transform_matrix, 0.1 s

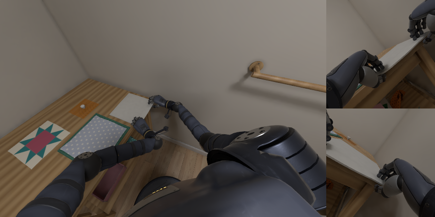R 654 -220 763, 57 38 -73, 61 41 68, 21, tips 15 29 124, 21 65 125, 4 66 126, -12 64 122, -28 66 109. L 541 -78 763, 67 15 -73, -71 -16 -68, 14, tips 15 -35 123, 21 -64 125, 4 -66 125, -13 -62 122, -28 -64 109. Base. Camera 117 -36 1405, 56 -30 -78, -47 -88 0
right matrix: -0.555 0.609 0.567 0.654 0.832 0.405 0.379 -0.220 0.001 0.682 -0.732 0.763; gripper: 0.021; thumb: 0.015 0.029 0.124; index: 0.021 0.065 0.125; middle: 0.004 0.066 0.126; ring: -0.012 0.064 0.122; little: -0.028 0.066 0.109
left matrix: 0.218 -0.714 0.666 0.541 -0.976 -0.158 0.150 -0.078 -0.002 -0.683 -0.731 0.763; gripper: 0.014; thumb: 0.015 -0.035 0.123; index: 0.021 -0.064 0.125; middle: 0.004 -0.066 0.125; ring: -0.013 -0.062 0.122; little: -0.028 -0.064 0.109
base: 0.000 0.000 0.000

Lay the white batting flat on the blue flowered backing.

right matrix: -0.555 0.610 0.566 0.655 0.832 0.406 0.378 -0.220 0.001 0.681 -0.733 0.764; gripper: 0.019; thumb: 0.015 0.031 0.124; index: 0.021 0.063 0.125; middle: 0.004 0.065 0.125; ring: -0.012 0.060 0.122; little: -0.028 0.062 0.109
left matrix: 0.219 -0.714 0.665 0.542 -0.976 -0.159 0.150 -0.077 -0.002 -0.682 -0.732 0.764; gripper: 0.017; thumb: 0.016 -0.033 0.124; ring: -0.013 -0.060 0.122; little: -0.028 -0.062 0.109
